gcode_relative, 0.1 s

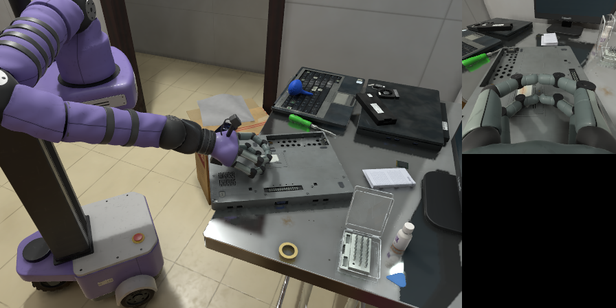R 415 -395 764, 88 -27 -39, -30 -95 0, 0, tips 18 -7 130, 18 6 130, -18 8 131, -18 -8 131. Camera 86 -946 1311, 30 71 -64, 92 -39 -1

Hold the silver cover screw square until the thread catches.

G91 G1 X0.5 Y0.1 Z-0.1
